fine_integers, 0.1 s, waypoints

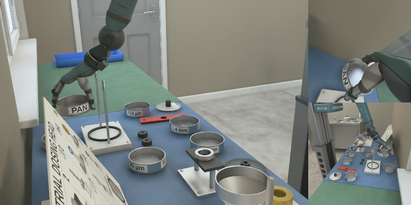R 683 -175 150, 6 -2 -100, 95 -30 6, 96, tips 15 -7 124, 22 108 122, 3 107 125. Base. Camera 649 832 494, -19 -92 -33, -97 22 -4
68344,-17539,15002,24909,18324,626,9600,1524,-749,12412,2171,10829,12198,325,10703,12484,0,0,0

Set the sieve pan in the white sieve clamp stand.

64813,-20872,13764,25258,17820,609,8524,1545,2876,12627,2013,8223,12683,460,8969,12552,0,0,0
